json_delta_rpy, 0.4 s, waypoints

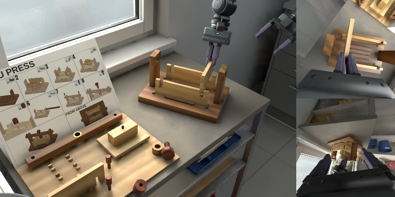R 309 -234 199, 14 74 -66, -95 -9 -29, 94. L 324 34 175, -25 32 -91, 78 62 0, 11. Base. Camera -453 725 756, 70 -38 -60, -47 -88 2

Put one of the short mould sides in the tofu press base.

{"right": {"position": {"x": 0.0, "y": -0.2, "z": 0.0}}, "left": {"position": {"x": -0.1, "y": -0.5, "z": -26.3}, "rotation": {"roll": 0.2, "pitch": 0.4, "yaw": 0.0}, "grip": 0.00}, "base": {"forward": 0.0, "left": -0.1, "turn_left": 0.0}}
